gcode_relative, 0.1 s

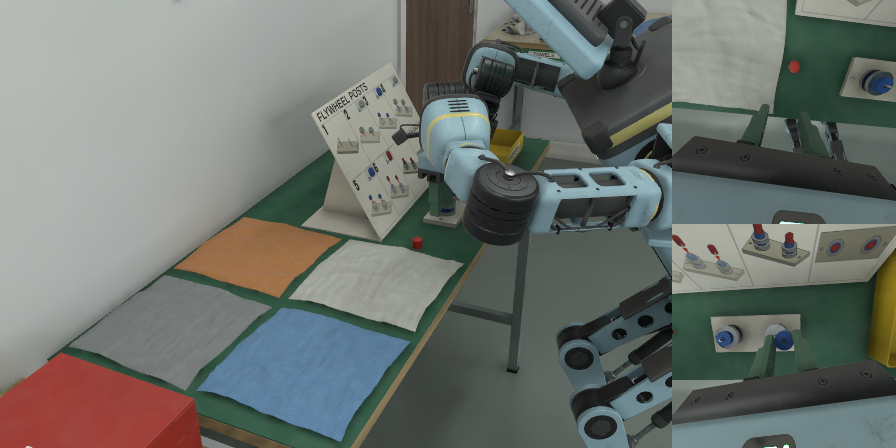R 420 -175 95, 28 -6 -96, -15 -99 2, 25. L 468 96 113, 0 -1 -100, -44 -90 1, 41. Base. Camera 487 1354 721, 13 -88 -46, -99 -13 -4

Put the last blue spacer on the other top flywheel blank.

T1 G91 G1 X0.8 Y5.1 Z-0.6 A0.1 B0.1 C0.3 S18.8
